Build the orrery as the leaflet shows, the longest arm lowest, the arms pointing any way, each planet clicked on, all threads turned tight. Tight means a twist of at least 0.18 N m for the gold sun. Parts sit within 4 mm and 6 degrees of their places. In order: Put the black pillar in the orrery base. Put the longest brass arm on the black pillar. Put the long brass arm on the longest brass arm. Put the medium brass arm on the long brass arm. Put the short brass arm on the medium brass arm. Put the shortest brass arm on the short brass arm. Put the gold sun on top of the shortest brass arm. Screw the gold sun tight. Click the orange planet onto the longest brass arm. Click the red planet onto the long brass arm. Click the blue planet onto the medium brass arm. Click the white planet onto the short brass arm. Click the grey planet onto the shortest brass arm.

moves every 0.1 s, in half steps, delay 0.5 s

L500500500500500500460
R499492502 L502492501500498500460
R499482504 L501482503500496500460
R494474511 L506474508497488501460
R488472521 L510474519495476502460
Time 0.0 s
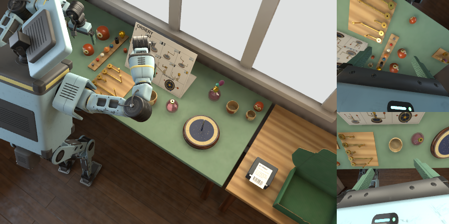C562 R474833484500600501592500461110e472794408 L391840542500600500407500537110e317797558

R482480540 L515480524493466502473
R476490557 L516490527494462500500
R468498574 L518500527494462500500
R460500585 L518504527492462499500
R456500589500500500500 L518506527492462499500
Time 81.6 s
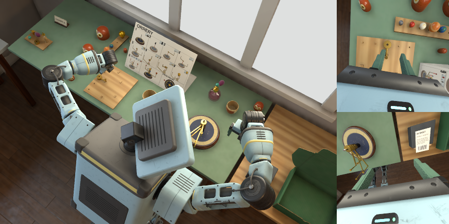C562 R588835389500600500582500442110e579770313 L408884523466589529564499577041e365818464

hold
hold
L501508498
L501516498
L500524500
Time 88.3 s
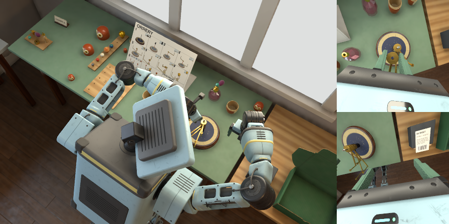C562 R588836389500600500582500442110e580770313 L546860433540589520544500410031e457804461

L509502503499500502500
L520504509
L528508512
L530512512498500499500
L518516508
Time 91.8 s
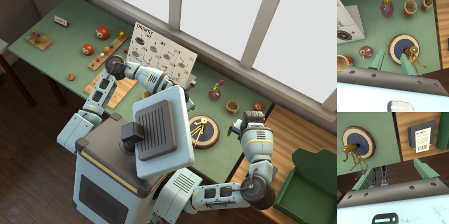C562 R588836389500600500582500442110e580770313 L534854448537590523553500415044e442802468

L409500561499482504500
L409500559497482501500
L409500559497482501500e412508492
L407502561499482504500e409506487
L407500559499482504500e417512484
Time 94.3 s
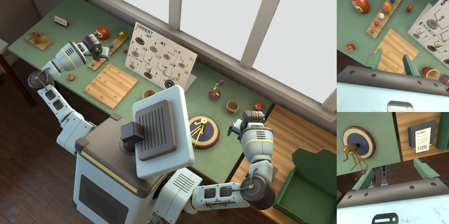C562 R588836389500600500582500442110e580770313 L414859525506595530598500482059e355816455

B504508487
B508516472
B511523459
B514528451
B515530448
B515529449
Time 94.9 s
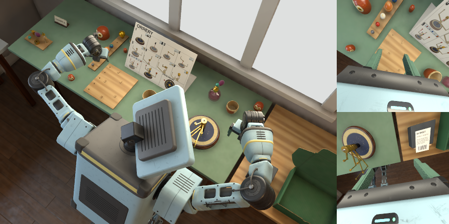C562 R588836389500600500581500442110e579770313 L413862526505595531598500482059e355817456

B513525455
B510519465
B506512479
hold
hold
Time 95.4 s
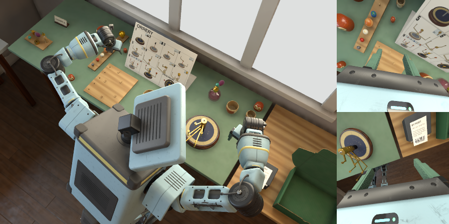C562 R587836381500600500572500430110e567770307 L434862542510595530595500468059e366817482

hold
hold
hold
hold
hold
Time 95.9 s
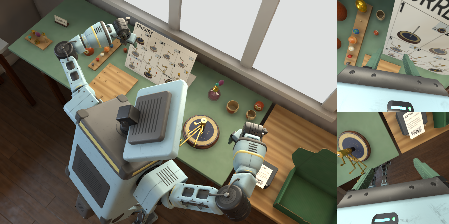C562 R586836375500600500564500423110e557770304 L451862553513595528590500457059e377817500

hold
L493496508503498499500
L483492519505494498500
L466488537508490496500
L455486550510486495500
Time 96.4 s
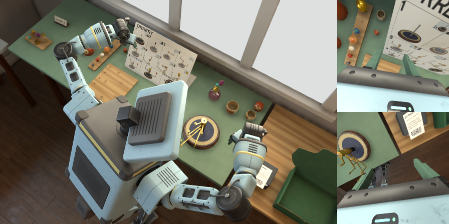C562 R586836375500600500564500423110e558770304 L451862552513595529591500458059e377817499

L454494554510486495500
L459500556512486496500
L466510556512488496500
L469520557512488496500
L476532562511488498500
L483540566513488498500
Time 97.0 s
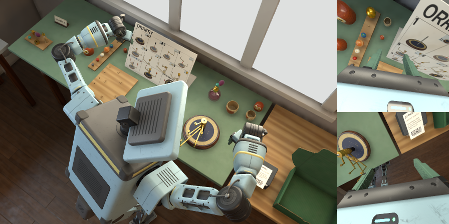C562 R586836375500600500564500423110e558770304 L444859559513593534593500464059e374818497

L486548578516488497500
L487548586517488495500
L490542590517490495500
L494532585516492497500e550500522
L496530571513492498500
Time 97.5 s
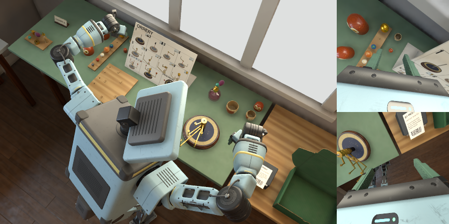C562 R586836375500600500564500423110e558770304 L435863575512588545597500475059e373819497

L499532557511494498500
L499544540509496499500
L499550527506498500500
L499546515
L500536506
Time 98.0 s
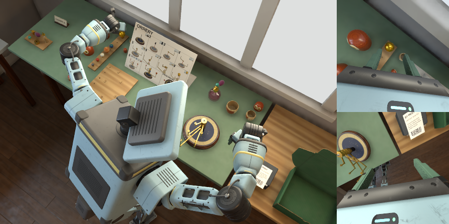C562 R586836375500600500564500423110e558770304 L432875597509581558599500485059e383820502

L501518503
hold
hold
hold
L501508498
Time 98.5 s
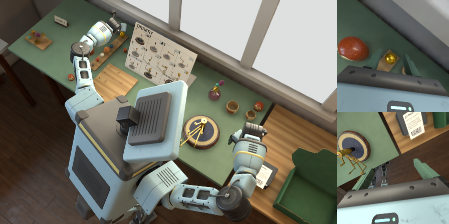C562 R586836375500600500564500423110e558770304 L431886607508577563599500488059e393824505

L501518498
L502526501
L500530500
L501534498
L500534500
L500528500
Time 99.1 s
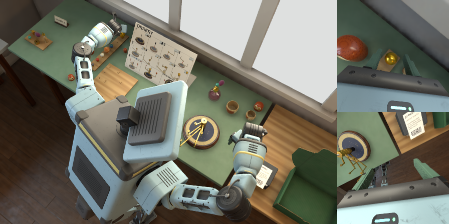C562 R586836375500600500564500423110e558770304 L431889607508577564599500488059e394825506

L500520500
L500510500
hold
hold
L500500500500498500460
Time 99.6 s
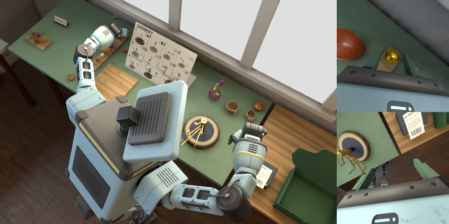C562 R586836375500600500564500423110e558770304 L431897607508577564599500488059e397829506

L500500500500498500460
L502500501500500500460
L500500500500502500460
L500498500500500500490
L500492500500500500490
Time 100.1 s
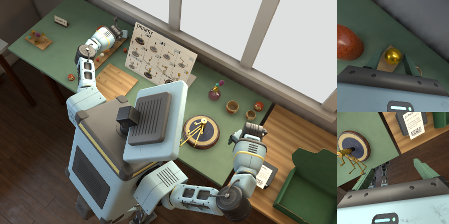C562 R586836375500600500564500423110e558770304 L431900607508577564599500488059e398830506

L500482500500500500490
L500470500
L500460500
L500460500
L498468499
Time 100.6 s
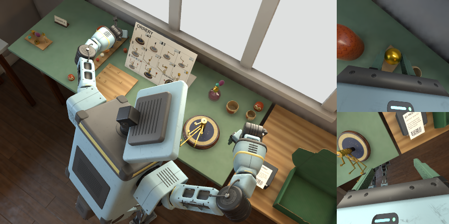C562 R586836375500600500564500423110e558770304 L431899607507577564599500489042e398830506

L500484500
L500494500
hold
hold
L500488500
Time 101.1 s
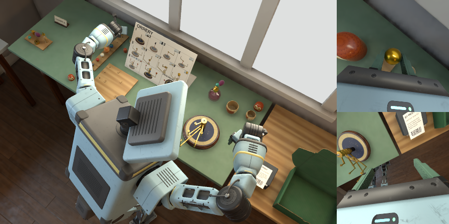C562 R586836375500600500564500423110e558770304 L431892607507577564599500489042e395827506

L501470498
L502444488
L506424477e463468489
L509416463500502500500e456466487
L512420449498502499500
L515430433496502501500
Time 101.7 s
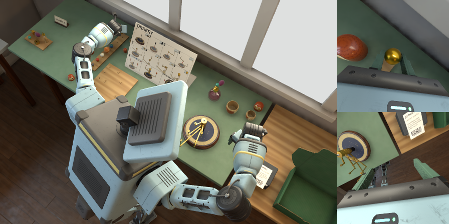C562 R586836375500600500564500423110e558770304 L432888607507577564599500488042e394826506

L520438420496504501500
L522448408496504501500
L524456400496504501500
L526464397496504501500
L526472395496504501500
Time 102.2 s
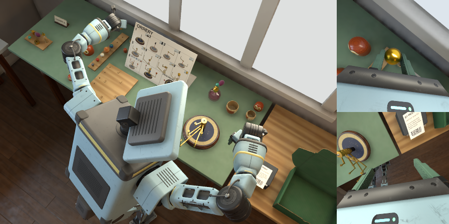C562 R586836375500600500564500423110e558770304 L433870599508577563599500488042e384819502

L531478394495504502500
L535482394495504502500
L539484395496504501500
L543486396496504501500
L548490398496506501500
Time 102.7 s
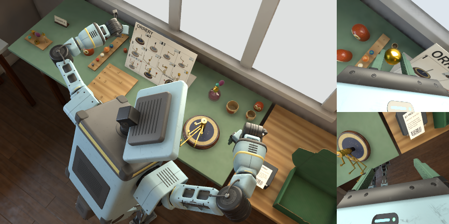C562 R586836375500600500564500423110e558770304 L440855572510579561599500484042e372819496

L555494398496506501500
L560498402496506501500e542482525
L565500406497508501500e555476530
L568504407497508501500e567472532
L570508410497508501500e577474533
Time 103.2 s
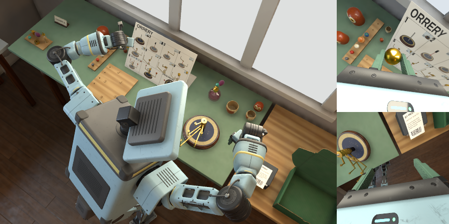C562 R586836375500600500564500423110e558770304 L450850544511581558598500481042e369819495

L572508415497508501500e587472529
L575510418498508499500e597472525
L577510419500508500500e605472520
L575510418500508500500e612476512
L576508416500508500500e614482506
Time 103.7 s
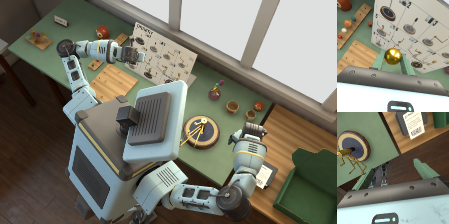C562 R586836375500600500564500423110e558770304 L467850519514582556597500475042e381814501

L574508416501510498500e614480495
L573508418503510499500
L571506417503510499500
L572506415500510500500
L573504413503512499500e609486462
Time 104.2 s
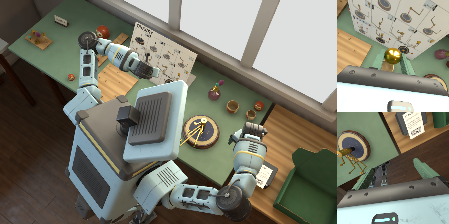C562 R586836375500600500564500423110e558770304 L487852497518582554595500468042e408807507

L571504413503512497500e603466447
L569502412503512497500e598466439
L569500412503512497500e592484437
L567506411503512499500e588500436
L568504414503512497500e581502431
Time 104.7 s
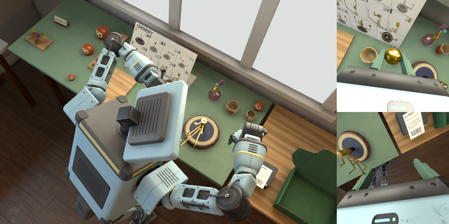C562 R586836375500600500564500423110e558770304 L507854474524581554591500459042e440803503

L566506413503512497500e574502428
L563506418503512497500
L556508426503510497500
L539510450501508498500
L523510472
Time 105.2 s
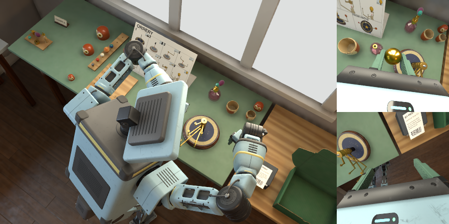C562 R586836375500600500564500423110e558770304 L526855450531579554586500450042e466798487

L510506489500502500500
hold
hold
hold
L509500503
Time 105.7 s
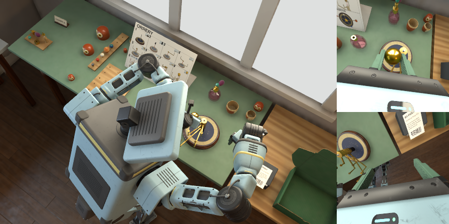C562 R586836375500600500564500423110e558770304 L540858432537577552582500442042e482800470

L521502505
L533504507
L542504508
L545504510501500498500
L541504510
L527508507
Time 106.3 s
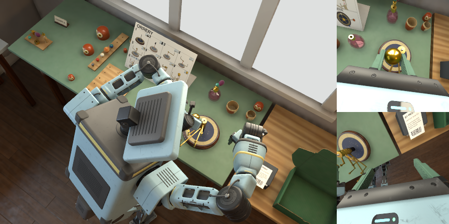C562 R586836375500600500564500423110e558770304 L542858431537577552582500442042e484801468

L514510503
L506512500
L502514501
L500512500
L500510500
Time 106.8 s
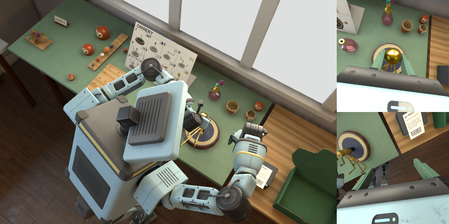C562 R586836375500600500564500423110e558770304 L552860434537576553582500442042e486803465

hold
hold
hold
L502502501500500500512
hold
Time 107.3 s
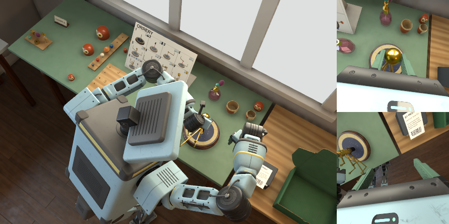C562 R586836375500600500564500423110e558770304 L554863434537576553582500442042e487805465

L500502500
hold
L500500500497500503500
L500500500491500507500
L500502500483500513500
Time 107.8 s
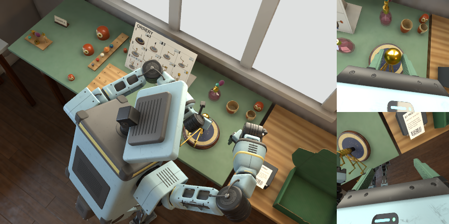C562 R586836375500600500564500423110e558770304 L554864434537576553582500442053e487805465

L500502500475502517500
L498502499470500519500
L498500499469500521500
L499500497469500523500
L499500497469500523500
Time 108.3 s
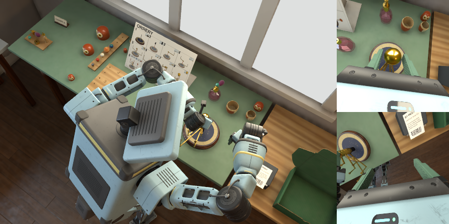C562 R586836375500600500564500423110e558770304 L554864434535579550582500442054e487806465

L499500497469500521500
L497498497471500522500
L499498497474500519500
L499498496480500514500
L499500497487482508500
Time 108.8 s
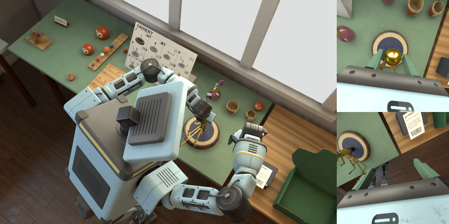C562 R586836375500600500564500423110e558770304 L554864434517595525582500442054e485810469

L500500500494446504500
L499500502497420501500
L500500500500414500500
L500500500500412500500
L500500500500412500500e497490501
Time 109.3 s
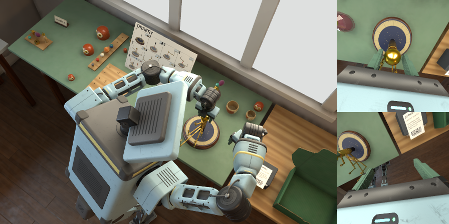C562 R586836375500600500564500423110e558770304 L553864433501600502582500443054e485814470

L500500500500412500500
L500500500500412500500
L500500500500432500500
L500500500500466500500
hold
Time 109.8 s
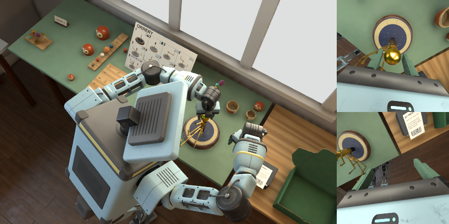C562 R586836375500600500564500423110e558770304 L553864433500600500599500513054e485814469

hold
L500500500500502500460
L500500500500502500460
L500500500500500500460
L502500501500500500490
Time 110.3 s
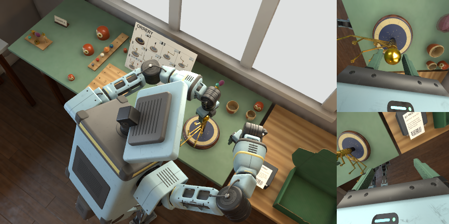C562 R586836375500600500564500423110e558770304 L553864433500600500577500564054e485813469

L502500501500524500490
L502500501500568500490
L502500501500600500500
L501500503501610498500
L501500503501610498500
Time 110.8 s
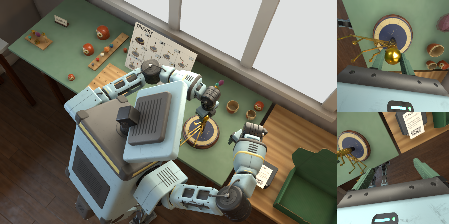C562 R586836375500600500564500423110e558770304 L553864433500600500577500563041e485813469

L502500501501610498500
L502500501501612498500
L504500501501612498500
L504500501501610498500
L504500501501610498500
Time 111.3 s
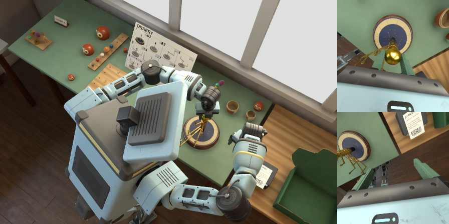C562 R586836375500600500564500423110e558770304 L553864433500600500600500496040e485814470

L504500501501610498500
L504500501501610498500
L504500501501610498500
L504500501501610498500
L504500501501610498500
